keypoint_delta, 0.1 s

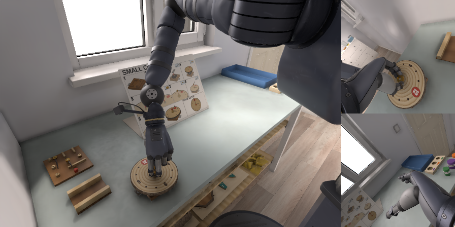R 554 236 798, -93 30 23, 25 3 97, 96, tips 15 -12 123, 21 106 124, 4 106 125, -13 107 122, -28 104 102. L -50 438 394, 0 100 -1, -19 1 98, 16, tips 14 -31 124, 23 -63 125, 5 -62 125, -10 -43 56, -22 -42 51. Base. Camera 497, 0 52 85, 100 0 0

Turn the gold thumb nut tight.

R500500500 L500499500502500487498500513t500499500i500500500m500500500r500501501l501501501
